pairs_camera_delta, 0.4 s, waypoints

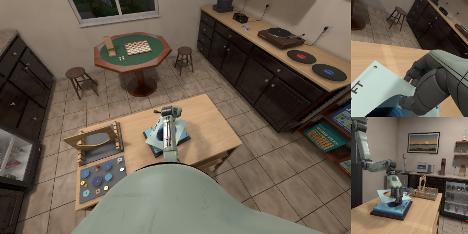R -13 9 1030, -1 58 81, 39 -74 54, 32, tips 20 28 149, 31 79 150, 8 80 149, -13 52 67. Base. Camera 954, 0 -59 -81

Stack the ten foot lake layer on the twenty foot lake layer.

position x=+37 y=+22 z=-13 rotation rx=-0.3 ry=+13.1 rz=+17.5 grip=-14 thumb thumb_x=+4 thumb_y=+39 thumb_z=-14 index index_x=-3 index_y=-20 index_z=-6 middle middle_x=-1 middle_y=-18 middle_z=-7 ring ring_x=+0 ring_y=-1 ring_z=+1 | base forward=+0 left=+0 turn_left=+0.0
